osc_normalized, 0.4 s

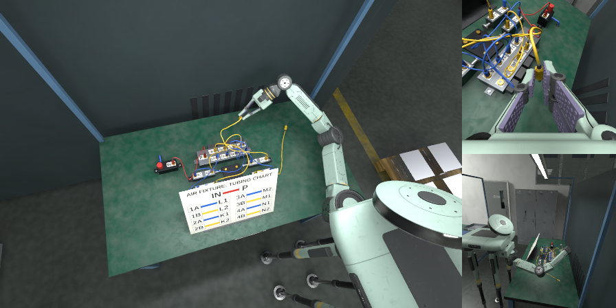R 790 253 203, -16 77 -61, 87 41 29, 12. Base. Camera 173 583 1189, 39 -19 -90, -28 -96 8

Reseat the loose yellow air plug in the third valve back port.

[-0.376, 0.201, -0.201, 0.135, 0.322, -0.276, 1.00, 0.000, 0.000, 0.000]
